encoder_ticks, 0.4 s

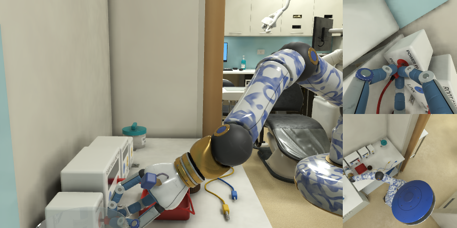R joints -42 60 24 64 86 -48 -18, 613 525 956, 82 15 -55, 43 -80 41, 5, tips 0 -14 146, 4 2 145, -12 7 146. Torso joints 527. Base. Camera 385 1070 1269, 21 -96 -20, -98 -22 0
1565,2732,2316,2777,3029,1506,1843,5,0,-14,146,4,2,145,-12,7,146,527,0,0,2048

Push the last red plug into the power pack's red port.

1562,2738,2308,2772,3015,1510,1856,0,-1,2,137,-7,-4,137,7,-7,133,527,0,0,2048
